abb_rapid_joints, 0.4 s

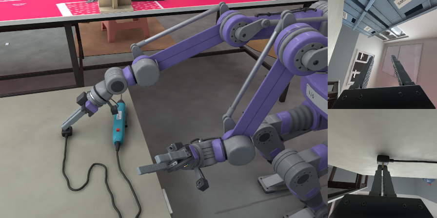R joints 1 75 97 -4 25 5, 864 -206 439, 78 -5 -63, 7 100 0, 4. L joints -11 68 147 -138 59 76, 649 174 560, 75 46 47, -63 32 71, 52. Torso joints 11. Camera 741 629 1026, -21 -80 -56, -97 26 0
T_ROB_R: MoveAbsJ [1.3,75.4,97.0,-3.9,25.1,5.4], vmax, fine, tool0;
T_ROB_R: g_MoveTo 3.6;
T_ROB_L: MoveAbsJ [-11.0,67.9,147.4,-138.1,58.9,76.4], vmax, fine, tool0;
T_ROB_L: g_MoveTo 51.9;
Set_torso [11.5];

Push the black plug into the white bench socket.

T_ROB_R: MoveAbsJ [-0.7,67.0,98.8,-5.9,27.5,12.6], vmax, fine, tool0;
T_ROB_R: g_MoveTo 0.0;
T_ROB_L: MoveAbsJ [-10.9,68.2,146.9,-138.4,59.7,75.6], vmax, fine, tool0;
